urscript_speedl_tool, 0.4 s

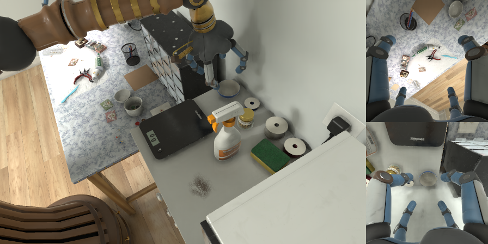R 53 521 578, 22 97 13, 25 -18 95, 101, tips 0 -61 179, 60 0 179, 0 60 179, -60 0 179. L -561 503 1030, 0 100 0, 48 0 -88, 195, tips 0 110 179, 110 0 179, 0 -110 179, -110 0 179. Camera 668, -10 80 59, 99 12 0

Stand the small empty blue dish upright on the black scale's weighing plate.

speedl(in_tool([0.010, -0.011, 0.059, 0.00, 0.00, 0.00]), a=5) # right
rq_move(123) # right
set_thumb([0.000, 0.000, 0.000]) # right
set_index([0.000, 0.000, 0.000]) # right
set_middle([0.000, 0.000, 0.000]) # right
set_ring([0.000, 0.000, 0.000]) # right
speedl(in_tool([-0.001, -0.001, 0.062, 0.00, 0.00, 0.00]), a=5) # left
rq_move(0) # left
set_thumb([0.000, 0.000, 0.000]) # left
set_index([0.000, 0.000, 0.000]) # left
set_middle([0.000, 0.000, 0.000]) # left
set_ring([0.000, 0.000, 0.000]) # left
